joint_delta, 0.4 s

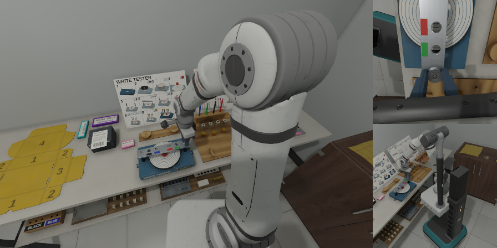R joints -23 13 129 0 39 92, 414 153 976, 0 0 -100, 93 37 0, 25. Torso joints 514. Base. Camera 3 149 1544, 68 0 -74, 0 -100 0

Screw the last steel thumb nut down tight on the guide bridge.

R500500500500500505513 B500500500
